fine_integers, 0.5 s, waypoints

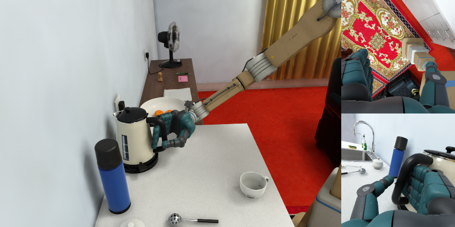R 585 -598 126, 99 14 0, 13 -96 23, 23, tips 0 -26 180, 43 23 183, 14 23 183, -14 23 183, -43 23 183. L 284 335 503, 0 0 -100, 0 -100 0, 156, tips 0 97 180, 43 -93 183, 14 -93 183, -14 -93 183, -43 -93 183. Camera 1095 23 701, -58 -64 -50, -72 69 -6
58484,-59809,12600,21359,4046,21725,2339,0,-2598,18013,4273,2323,18343,1424,2323,18344,-1424,2323,18344,-4273,2315,18341,28351,33461,50291,-31387,10,33,15640,0,9661,18023,4273,-9339,18343,1424,-9339,18343,-1424,-9339,18343,-4273,-9339,18343

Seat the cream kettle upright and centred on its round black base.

58466,-59714,11882,21288,4175,21619,2582,0,-2667,18059,4273,2732,18514,1424,2321,18381,-1424,2321,18381,-4273,2640,18431,28238,33607,50266,-31387,11,46,15640,0,9662,18023,4273,-9339,18343,1425,-9339,18343,-1424,-9339,18343,-4273,-9339,18343
